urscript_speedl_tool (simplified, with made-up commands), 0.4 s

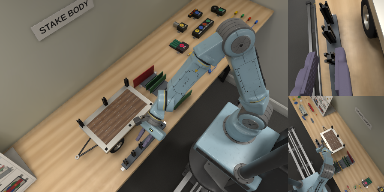R -38 803 275, -55 58 -61, -74 1 67, 26. Base. Camera 1740, -2 86 51, 100 2 0

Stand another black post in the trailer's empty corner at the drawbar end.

speedl(in_tool([-0.051, -0.012, 0.058, 0.00, 0.00, 0.00]), a=5)
rq_move(164)
set_base([0.000, 0.000, 0.000])
